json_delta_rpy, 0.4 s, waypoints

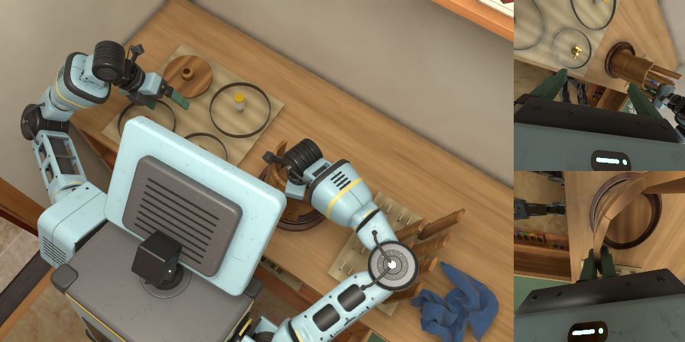R 420 -83 1100, -5 -2 -100, 94 35 -6, 10. L 393 310 1217, 25 -42 -87, 26 -84 48, 110. Base. Camera 22 -234 2292, 30 21 -93, 57 -82 0

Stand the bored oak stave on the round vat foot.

{"right": {"position": {"x": 0.2, "y": 0.0, "z": 0.0}, "rotation": {"roll": 0.0, "pitch": 0.1, "yaw": 0.0}, "grip": 0.32}, "left": {"position": {"x": 0.1, "y": 0.0, "z": 0.0}}, "base": {"forward": -0.2, "left": -0.1, "turn_left": 0.0}}
